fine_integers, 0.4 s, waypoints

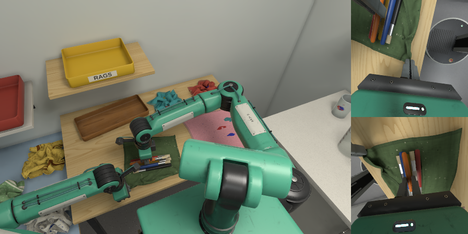R 469 61 53, 1 0 -100, 98 -18 0, 13. L 380 172 34, 17 -24 -96, -98 0 -18, 2. Base. Camera -68 157 921, 61 -27 -74, -39 -92 1
46895,6119,5304,24059,20151,60,1271,38000,17227,3398,21371,-21943,4588,222,0,0,0

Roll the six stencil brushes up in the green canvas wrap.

47207,6000,5056,24058,20148,71,845,37994,17229,3400,21371,-21943,4593,305,4,0,-1
